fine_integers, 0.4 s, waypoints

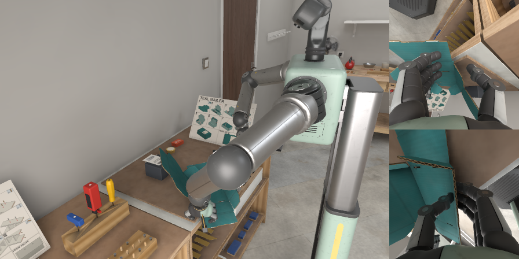R 400 -87 874, 37 22 -90, -78 -45 -43, 0, tips 0 -7 144, 23 7 145, 0 7 146, -23 8 146. L 405 233 872, 17 -50 -85, 91 41 -6, 50, tips 0 35 145, 23 -33 147, 0 -33 147, -23 -33 147. Base. Camera 85 1073 1654, 34 -85 -40, -93 -36 -3
39996,-8723,87417,-23690,13675,-3047,0,0,-671,14435,2303,721,14547,0,747,14622,-2303,795,14638,40469,23347,87182,14280,22569,-4765,5025,0,3487,14495,2303,-3316,14654,0,-3307,14664,-2303,-3290,14677,0,0,0

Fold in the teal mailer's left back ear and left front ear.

38260,-7928,87440,-22417,15919,-3516,0,0,2236,12531,2303,-663,13866,0,-939,13753,-2303,-1003,13740,44666,23456,87309,15664,21646,-6195,5009,0,3431,14490,2303,-3336,14654,0,-3334,14687,-2303,-3316,14681,-5,-6,-2
